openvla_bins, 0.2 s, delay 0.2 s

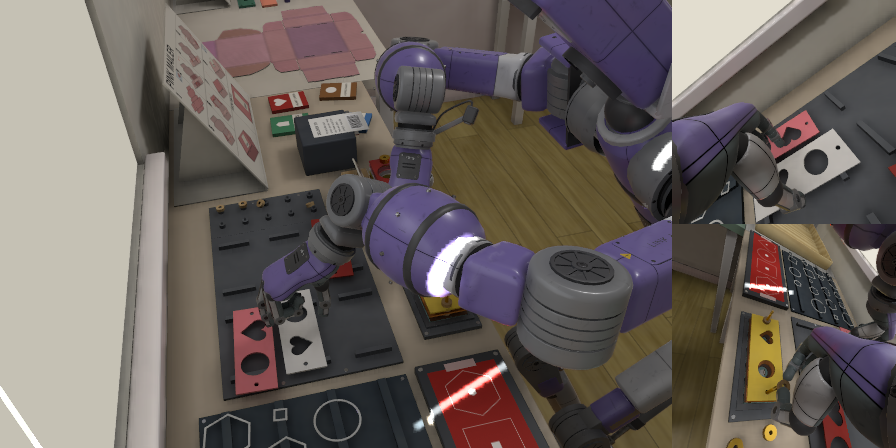R 131 7 1006, 10 69 72, -27 71 -65, 3, tips 18 33 106, 18 60 108, 7 43 69, -10 41 61. L -59 133 908, 7 77 64, 98 -17 11, 43, tips 15 -7 125, 15 -86 126, 6 -44 74, -10 -40 66. Base. Camera 717, -7 -77 -63

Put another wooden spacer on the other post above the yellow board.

128 132 131 128 128 128 3 128 128 128 128 128 128 128 128 128 128 128 128 128 128 128 128 128 128 115 128 128 128 128 128 128 128 128 128 128 128 128 128 128 128
